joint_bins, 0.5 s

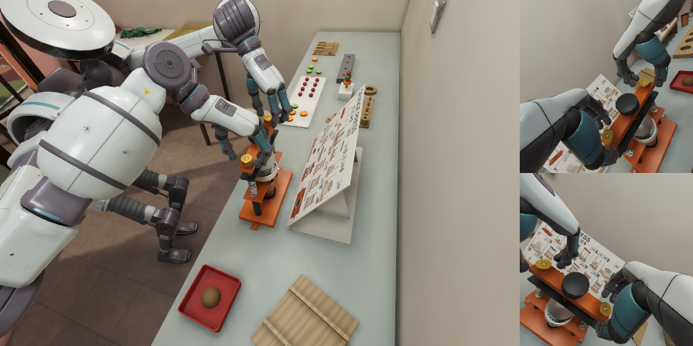R joints 142 68 -79 124 75 -94 66, 655 -306 280, 0 0 -100, 97 -23 0, 47, tips 20 24 153, 34 91 154, 9 91 154. L joints 130 22 -70 102 77 -80 36, 708 -144 278, 0 -1 -100, -71 71 -1, 47, tips 22 -24 153, 34 -91 155, 9 -92 154. Torso joints 284. Base. Camera 755 -737 697, -11 66 -74, 99 4 -11

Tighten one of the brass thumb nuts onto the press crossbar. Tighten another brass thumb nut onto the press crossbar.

118 139 136 121 151 164 54 98 128 128 128 128 128 128 128 128 128 138 122 116 134 105 102 202 101 128 128 128 128 128 128 128 129 128 129 128 128 128
